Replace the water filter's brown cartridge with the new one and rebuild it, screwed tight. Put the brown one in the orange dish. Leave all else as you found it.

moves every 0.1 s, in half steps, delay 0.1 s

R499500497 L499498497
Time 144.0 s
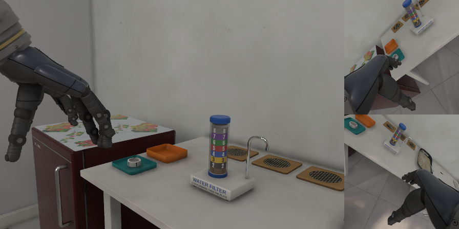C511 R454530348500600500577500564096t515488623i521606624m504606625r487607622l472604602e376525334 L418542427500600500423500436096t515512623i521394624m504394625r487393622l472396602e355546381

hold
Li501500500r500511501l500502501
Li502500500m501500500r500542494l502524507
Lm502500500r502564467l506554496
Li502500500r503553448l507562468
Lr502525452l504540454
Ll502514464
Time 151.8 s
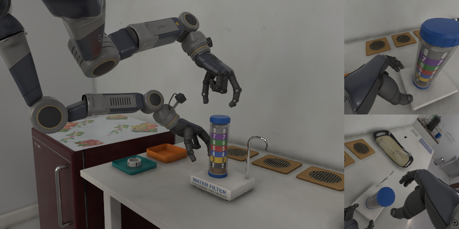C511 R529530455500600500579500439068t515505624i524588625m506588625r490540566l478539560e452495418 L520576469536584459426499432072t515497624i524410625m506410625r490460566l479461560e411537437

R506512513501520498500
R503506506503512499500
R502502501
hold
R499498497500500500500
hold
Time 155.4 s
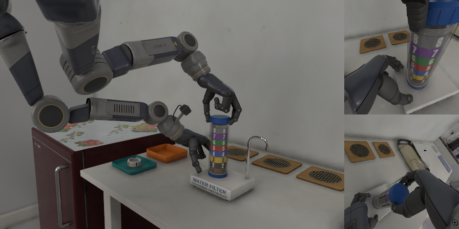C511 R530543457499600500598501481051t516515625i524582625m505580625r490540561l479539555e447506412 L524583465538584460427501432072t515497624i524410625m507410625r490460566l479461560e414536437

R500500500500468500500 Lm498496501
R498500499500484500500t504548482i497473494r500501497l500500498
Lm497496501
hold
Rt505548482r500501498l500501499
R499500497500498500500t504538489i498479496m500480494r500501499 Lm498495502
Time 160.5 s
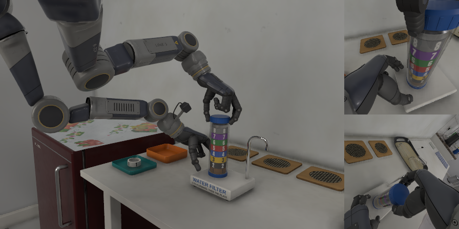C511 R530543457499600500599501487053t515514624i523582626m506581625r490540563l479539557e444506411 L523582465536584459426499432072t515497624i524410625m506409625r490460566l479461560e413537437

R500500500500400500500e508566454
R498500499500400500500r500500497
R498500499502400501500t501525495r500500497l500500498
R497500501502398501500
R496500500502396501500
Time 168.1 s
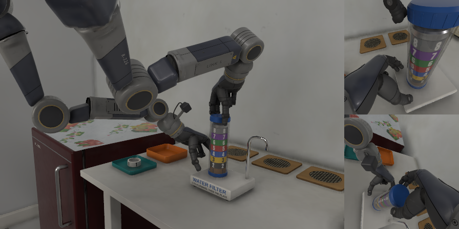C511 R531543458500600500503500600064t515507624i524586625m506586625r490540563l479539556e464517404 L524582465536584459427499432072t515497624i524410625m506409625r490460566l479461560e413536437

R498500499498608499500r500500502l500500502e422516491
R498498499498608499500
R497498501498606499500
R500498500498604499500l500501501
R499498502498602499500
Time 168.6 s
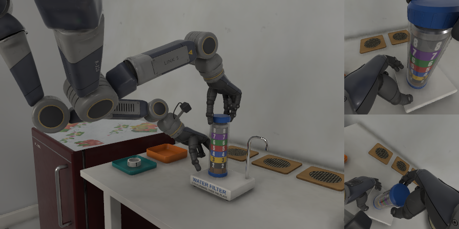C511 R530543458499600500587501550064t515507624i524586625m506586625r490540566l479538558e448518403 L523582465536584459427499432072t515497624i524410625m506409625r490460566l479461560e413537437

R499498502498604499500
R498496499498608499500
R501496498498602499500e537436547
R500496500498588499500t500501500i500499500m500499500
R498496499498568499500t500506500i500494500m500495500
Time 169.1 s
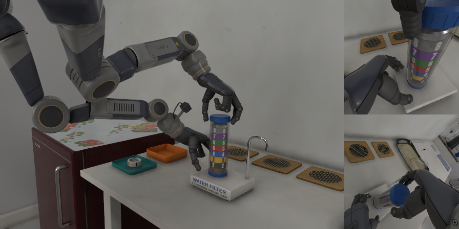C511 R530543458499600500590501457064t515507624i524586625m506586625r490540566l479539559e454504414 L524582465536584459427499432072t515497624i524410625m506409625r490460566l479461560e413537437

R500496496498548499500
R500496496500528500500i500495500m500495500
Rt499504500i499500500m500500499
Rt500506500i499497500m500497499
Rt501516498i499493499m500493498r500501498l500500498
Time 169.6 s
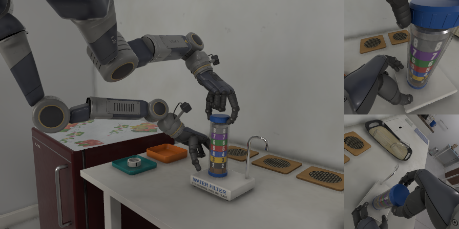C511 R531543458500600500573500431056t515512624i524582625m506583625r490540566l479539559e460499416 L524582465536584459427499432072t515497624i524410625m506409625r490460566l479461560e413537437

Rt502524496i499487499m500487498r500500497l501500497
Rt502524496
Rt502525495i498485498m499486497r500500497l501501498
Rr500500497l501501498
R498498496l500500498
Ri499486498r500500497l500500498
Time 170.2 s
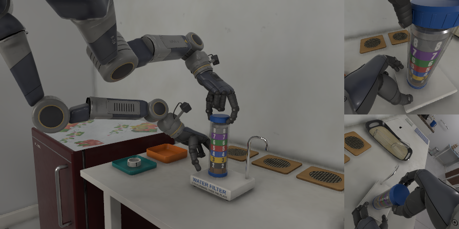C511 R531543458500600500573500432052t515514624i524580625m506581625r490540562l479540556e460499416 L524582465536584459427499432072t515497624i524410625m506409625r490460566l479461560e413537437

hold
Rt501525495r500501497l500501498
R498498496500498500500
R498498496500486500500
R498498496500468500500r499501499l500501498
R498500496500448500500
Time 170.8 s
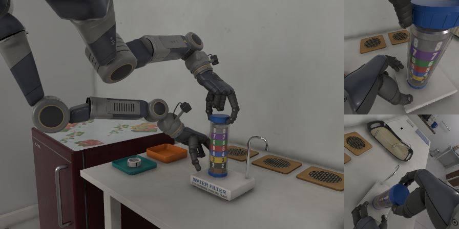C511 R531543458499600500576500435052t516513624i524580625m506581625r491541558l479541552e458500416 L524582465536584459427499432072t515497624i524410625m506409625r490460566l479461560e413537437

R498500496502428501500e453546470
R498500496502408501500t499525495m500488498r500501499
R497500498500396500500
R497500498500394500500
R498500496502394501500
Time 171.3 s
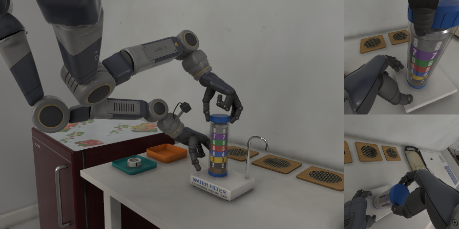C511 R530543458499600499599501512052t516514624i524580625m506582625r490542556l478542551e447515405 L523582465536584459427499432072t515497624i524410625m506409625r490460566l479461560e413536437

R499500497502394501500e520520486
R499500497502394501500
R499500497502394501500
R499500497502392501500
R499500497502390501500e585476517
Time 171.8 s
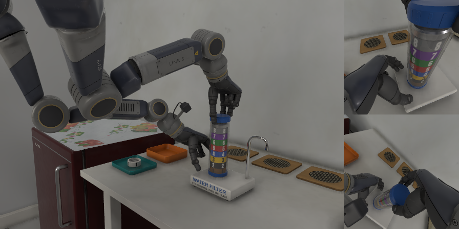C511 R530542458500600499544501590052t515514624i524580625m506581625r490542556l478542551e459518403 L523582465536584460427499432072t515497624i524410625m506409625r490460566l479461560e413536437

R498498499502388501500
R498498499501388503500
R500498500501392503500
R498498499502402501500
R499498497502416501500t500521497i499490499m500491498r500501500e575444502
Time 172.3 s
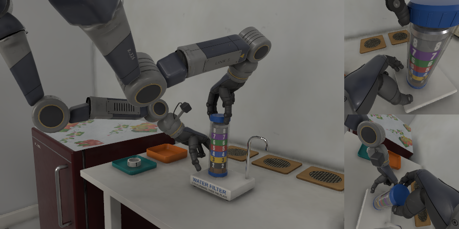C511 R530542458500600500445500584052t515513624i524580625m506581625r490542556l478542551e484507406 L524582465536584460427499432072t515497624i524410625m506409625r490460566l479461560e413536437

R498498499502438501500t500508500i499496500m500496500
R498498499500462500500t500499500i500501500m500501500r500499500
R498498499500494500500t499498500i500502500m500502500r500499500
R498498499500524500500t499497500i500503500m500503500
R497498498500556500500t499496500i500504500m500504500
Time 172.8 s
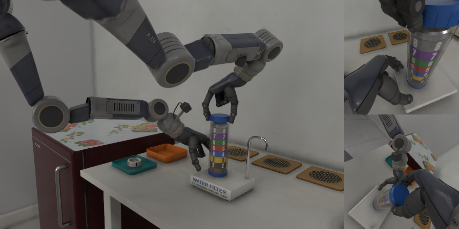C511 R530542458500600500418500558056t516511624i524581625m506582625r490542556l478542551e491501406 L524582465536584460427499432072t515497624i524410625m506409625r490460566l479461560e413537437

R497500498500580500500t500495500i500505500m500504500r500498502l500499501
R497500498500596500500t500497500i500503500m500502500r500499506l500498505e417548500
R498498499498604499500t500499500r500499506l500499504
R498500499498608499500t500501500i499500500l501499506
R498500499500610500500r500500502e409532489
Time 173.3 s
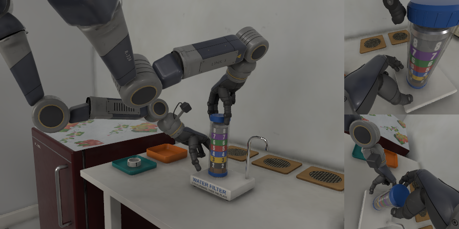C511 R530542458500600500491500600065t515506624i524586625m506586625r490540562l478540555e467516405 L523582465536584459427499432072t515497624i524410625m506409625r490460566l479461560e413536437

R498498499500610500500r500500502l501499504
R498498499498608499500r500500502l500500502
R498500499498606499500r500500502e438496499
R498498499498604499500r500500502l500500501
R497498501498604499500
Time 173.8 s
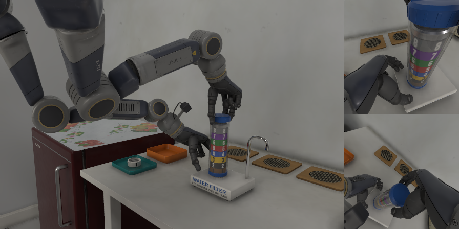C511 R530543457499600500581501559064t515507624i523586625m506586625r490540565l479539559e448517403 L524582465536584459427499432072t515497624i524410625m506409625r490460566l479461560e413536437

R499498502498604499500
R499498502498606499500
R500498500498608499500
R498498499498604499500
R499496497498596499500t500501500i500498500m500498500
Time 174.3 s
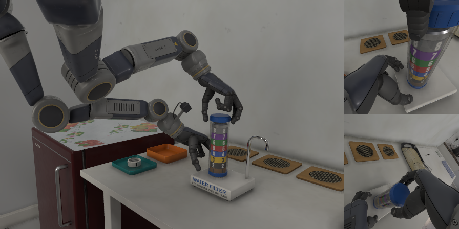C511 R530543458499600500596501473064t515507624i523586625m506586625r490540566l479539560e449509410 L524582465536584459427499432072t515497624i524410625m506409625r490460566l479461560e413536437

R501496498500576500500t500505500i500495500m500495500
R502496497500552500500
R498498496500518500500t500505500i500495500m501495500
R498498496500484500500t500499500i500495500m501495500e482506499
R497500498502450501500t500502500i500499500m500499500
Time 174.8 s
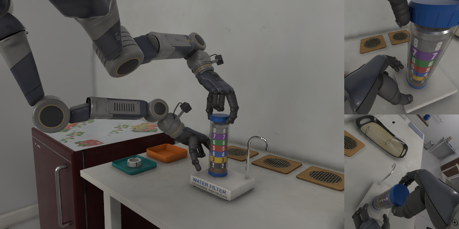C511 R531543458500600500567500426056t515510624i523582625m506582625r490540566l479539560e460497417 L524582465536584459427499432072t515497624i524410625m506409625r490460566l479461560e413537437

R496500500502424501500t500512499i500495500m500495499r500500498l500500498
R497500501502406501500t501522497i499491499m500492498r500500497
R498500499502394501500t501524496i499487498m500488497l501500497
R498500499501392498500r500500497l501501497
R497498501501396498500t502524496i499485498m500486497r500500497e483534469
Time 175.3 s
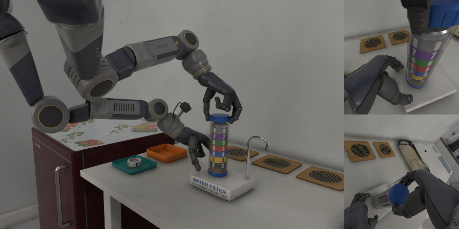C511 R530542457498600500599502487053t515513624i523581625m506581625r490540563l479539558e448510409 L523582465536584459426499432072t515497624i524410625m506409625r490460566l479461560e413537437

R497498501500400500500l500500498
R497498501500400500500r500500497l500500498
R496498500502398501500
R496498500502394501500r500501497l500501498
R496498500502392501500e574490513
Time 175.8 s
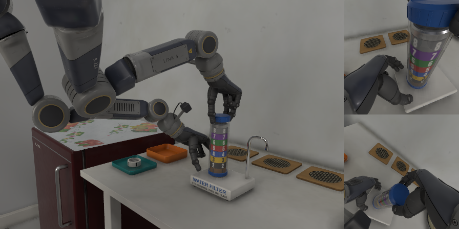C511 R531542457499600499560501580052t515513624i523581625m506580625r490540559l479540554e454517404 L524582465536584459427499432072t515497624i524410625m506409625r490460566l479461560e413536437

R496498500502390501500l500501498
R496498500502388501500r499501498
R496498500502390501500e598458511
R497498498502394501500
R495496497502400501500
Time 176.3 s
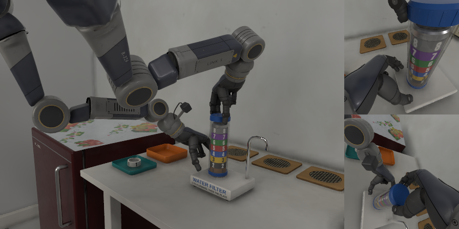C511 R531542458500600499461501592052t515513624i523580625m506579625r490542556l478541552e479508407 L524582465536584460427499432072t515497624i524410625m506409625r490460566l479461560e413537437

R495496497502414501500t501516498i499492499m500492498r500501500
R495498497502438501500t500503500i500499500m500499500r500501500
R496496495502464501500t500499500i500501500m500501500r500499500
R498496496502484501500t500498500i500503500m500503500r500499500
R497498498t501497500i500504500m500503500
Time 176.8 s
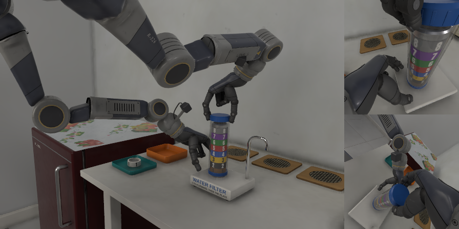C511 R530542458499600500416500554056t514511624i523582625m506581625r490541556l478541552e493499406 L524582465536584460427499432072t515497624i524410625m506409625r490460566l479461560e413537437

Rt501495500i500505500m500505500r500500501l500500501
Rt501497500i500503500r500500502l500499504
Rr500500505l500499503
Rr500499504l501498504
R498500499l501498503
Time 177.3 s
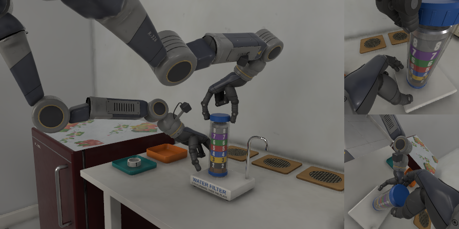C511 R530542458499600500416499553065t515507624i523586625m506586625r490541560l478540555e492499406 L524582465536584459427499432072t515497624i524410625m506409625r490460566l479461560e413537437

Rr500500502l501499503
R498498499t500501500r500500502
Rr500500502l500500502
Rr500500502
Rr500500502
R498498499500512500500r500500502
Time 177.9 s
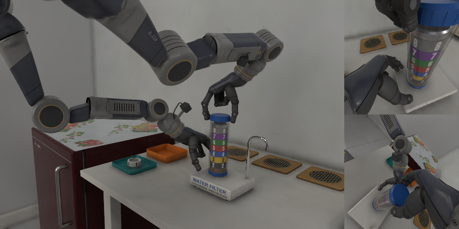C511 R530542458499600500416499554064t515507624i523586625m506586625r490540564l478538559e493499406 L524582465536584460427499432072t515497624i524410625m506409625r490460566l479461560e413537437

R499498497500528500500
R497500498501550498500r500500501e455532506
R496500500498574499500
R497500498498590499500
R498500499498598499500e415544499
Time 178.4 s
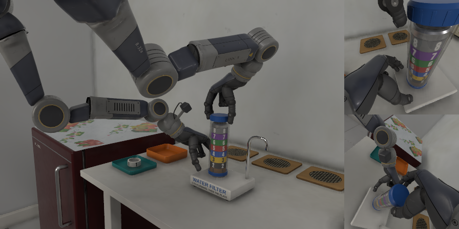C511 R530542458500600500457500590064t515507624i523586625m506586625r490540566l478538559e478509407 L524582465536584459427499432072t515497624i524410625m506409625r490460566l479461560e413536437

R498500499500602500500
R498498499500602500500
R499498497498602499500e416522490
R498498499498604499500
R498498499498604499500
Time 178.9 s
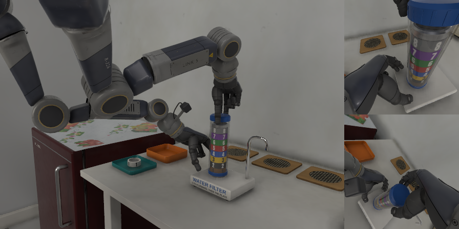C511 R531542458499600500551501586064t515507624i523586625m506586625r490540566l478538559e455517404 L524582465536584459427499432072t515497624i524410625m506409625r490460566l479461560e413536437

R498498499498602499500
R499498502498602499500e461480512
R499498502498602499500
R499498502498604499500
R499498502498604499500
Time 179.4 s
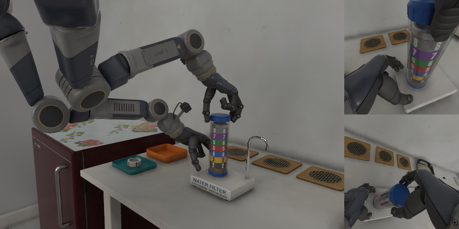C511 R530542458499600500600501506064t515507624i523586625m506586625r490540566l478538559e446512407 L523582465536584459427499432072t515497624i524410625m506409625r490460566l479461560e413537437

R500498500498598499500
R501496498498590499500t500502500i500497500m500497500
R500496496498570499500t500505500i500495500m500495500
R499498497501546498500i500495500
R499498497503514499500t500505500i500495500m500495500e511482509
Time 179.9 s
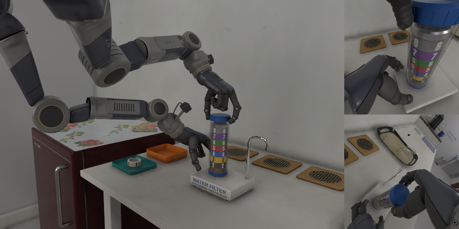C511 R531542458500600500578500438057t515510624i523582625m506583625r490540566l478538559e457500415 L524582465536584459427499432072t515497624i524410625m506409625r490460566l479461560e413537437

R499498497500482500500t500499500i500499500m501500500
R497498498500450500500t500508500i500497500m500496499r500500499l501501500
R497498498502426501500t500518498i500493499m500493498r500500497l501501498
R497500498502410501500t501526496i499488499m500488498
R499500497500400500500m500488498r500500497l501500497e466544466
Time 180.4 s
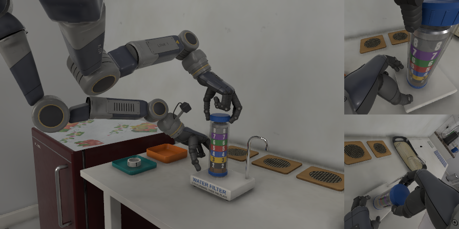C511 R530542458499600500599501484053t516513625i524581625m506581625r490540564l479539558e448509410 L523582465536584459427499432072t515497624i524410625m506409625r490460566l479461560e413536437

R499498497500398500500t501525495i499486498m500486497r500500497
R499498497500400500500t500525495l500500498
R501500498500400500500r500500497l500500498
R501500498500398500500l500500498
R499498497502396501500
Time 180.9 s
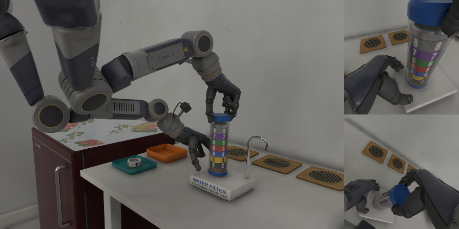C511 R530542458499600499570501571052t516512624i524579625m506580625r490540560l479539554e450516405 L523582465536584459427499432072t515497624i524410625m506409625r490460566l479461560e413536437

R499498497502394501500i499488499m500488498r500501497l500501498e572490512
R501498498502394501500
R501498498502396501500
R501498498502396501500r499501499l500501499e595464512
R501496498502396501500
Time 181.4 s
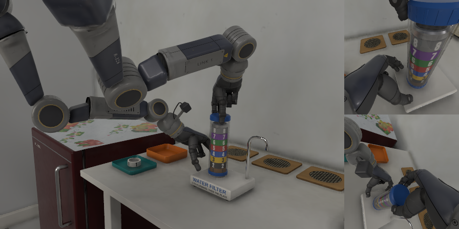C511 R530542458500600500489500599053t516512624i524579625m506580625r490541557l479540552e466513407 L523582465536584460427499432072t515497624i524410625m506409625r490460566l479461560e413536437

R501494498500400500500
R501494498500408500500t499527495r500501499l500501499
R498494496499428502500
R496494495499450502500
R496494495500474500500
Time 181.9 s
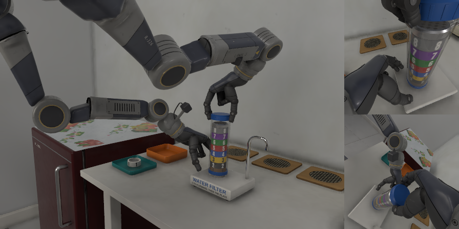C511 R531542458500600500418500557052t514513624i524579625m506580626r490542556l478542551e491500407 L524582465536584460427499432072t515497624i524410625m506409625r490460566l479461560e413537437

R498496496500492500500
R498498499500498500500t502525496m500488497r500501500
hold
Rt503527495m500487496 Lt500498500i500501500m500502500
R498494496t504539489i498481496m499481494 Lt500497500m500501500
